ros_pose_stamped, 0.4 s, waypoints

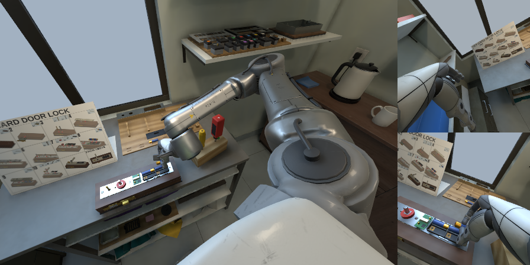R 493 -159 117, 8 31 -95, 97 -25 0, 0, tips 18 39 122, 19 62 124, 7 48 68, -11 46 61. L 405 514 466, 0 0 -100, -100 0 0, 104, tips 9 10 133, 25 -112 135, 7 -113 135, -11 -113 131. Base. Head -39 46. Camera 116 -49 664, 54 -44 -72, -63 -78 0
right_pose: {position: {x: 0.4935, y: -0.1590, z: 0.1170}, orientation: {x: -0.781, y: -0.604, z: -0.128, w: 0.097}}
right_gripper: {position: 0.0003}
right_thumb: {thumb_x: 0.0177, thumb_y: 0.0385, thumb_z: 0.1224}
right_index: {index_x: 0.0188, index_y: 0.0620, index_z: 0.1239}
right_middle: {middle_x: 0.0072, middle_y: 0.0481, middle_z: 0.0679}
right_ring: {ring_x: -0.0108, ring_y: 0.0459, ring_z: 0.0606}
left_pose: {position: {x: 0.4049, y: 0.5139, z: 0.4658}, orientation: {x: 0.707, y: -0.707, z: 0.000, w: 0.001}}
left_gripper: {position: 0.1037}
left_thumb: {thumb_x: 0.0088, thumb_y: 0.0099, thumb_z: 0.1331}
left_index: {index_x: 0.0249, index_y: -0.1125, index_z: 0.1348}
left_middle: {middle_x: 0.0065, middle_y: -0.1126, middle_z: 0.1353}
left_ring: {ring_x: -0.0114, ring_y: -0.1133, ring_z: 0.1313}
base: {forward: 0.0000, left: 0.0000, turn_left: 0.000}
head: {pan: -0.678, tilt: 0.800}

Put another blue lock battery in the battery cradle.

right_pose: {position: {x: 0.4830, y: -0.1421, z: 0.0996}, orientation: {x: -0.781, y: -0.603, z: -0.129, w: 0.097}}
right_gripper: {position: 0.0000}
right_thumb: {thumb_x: 0.0186, thumb_y: 0.0474, thumb_z: 0.1188}
right_index: {index_x: 0.0200, index_y: 0.0540, index_z: 0.1201}
right_middle: {middle_x: 0.0072, middle_y: 0.0481, middle_z: 0.0678}
right_ring: {ring_x: -0.0108, ring_y: 0.0459, ring_z: 0.0605}
left_pose: {position: {x: 0.4051, y: 0.5135, z: 0.4661}, orientation: {x: 0.707, y: -0.707, z: 0.000, w: 0.001}}
base: {forward: -0.0003, left: -0.0004, turn_left: 0.000}
